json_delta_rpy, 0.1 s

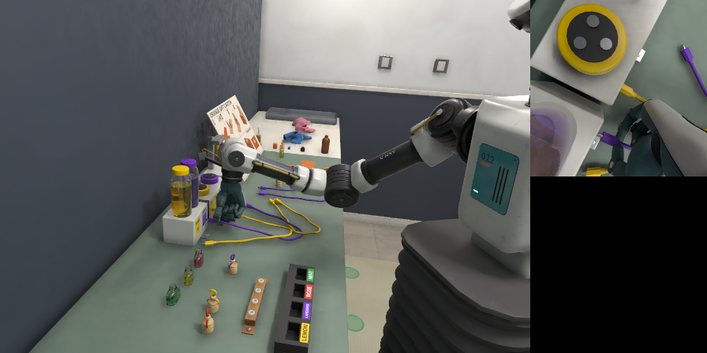R 525 -453 30, 39 58 -71, -36 -61 -70, 0, tips 18 37 106, 20 54 108, 7 45 62, -10 43 55, -22 42 51. Base. Camera 632 512 573, -22 -90 -37, -97 22 5

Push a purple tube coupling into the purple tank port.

{"arm": {"position": {"x": 1.6, "y": -0.7, "z": 0.1}}}
